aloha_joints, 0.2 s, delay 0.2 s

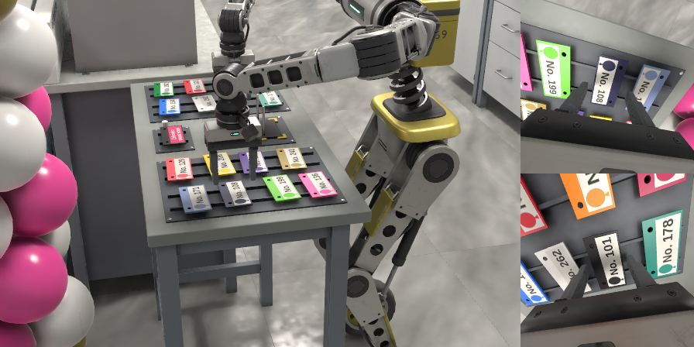R joints 94 51 -108 117 -94 76 -21, 383 -196 27, 0 0 -100, -100 6 0, 68. L joints 106 56 -120 92 -81 73 -57, 471 329 53, 0 0 -100, 100 3 0, 68. Torso joints 400. Base. Camera 678 1692 765, -17 -87 -46, -98 20 -1
[1.856, 0.982, -2.095, 1.605, -1.416, 1.278, -0.986, 0.62, 1.644, 0.895, -1.882, 2.041, -1.643, 1.320, -0.367, 0.62, 0.400, 0.000, 0.000, 0.000]

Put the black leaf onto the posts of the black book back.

[1.856, 0.982, -2.095, 1.605, -1.415, 1.278, -0.986, 0.62, 1.627, 0.888, -1.888, 2.037, -1.661, 1.306, -0.360, 0.62, 0.400, 0.000, 0.000, 0.000]
